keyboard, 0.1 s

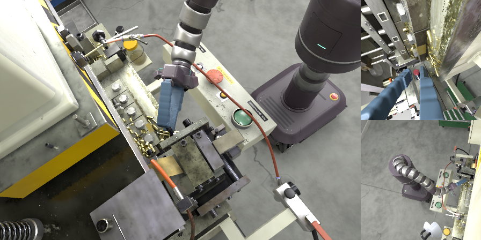R -156 706 253, -23 20 -95, 23 96 15, 27. Camera 1656, -15 92 36, 99 16 0

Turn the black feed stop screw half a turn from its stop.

> r2 k1 j1 x8
